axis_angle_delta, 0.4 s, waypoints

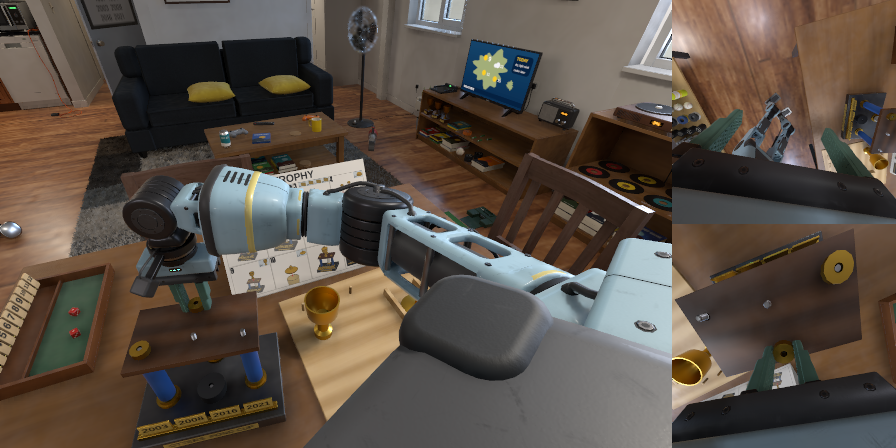R 575 -165 947, 0 0 -100, 62 79 0, 26. L 298 261 1199, 0 1 -100, 64 -77 -1, 110. Base. Head -46 37. Camera 124 -62 1414, 56 -57 -60, -72 -70 0

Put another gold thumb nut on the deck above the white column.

right position: -0.2 0.0 -0.1; rotation: 0.00 0.00 -1.00 50.4; gripper: 0.0
left position: 0.0 0.0 0.0
base: 0.0 0.0 0.0
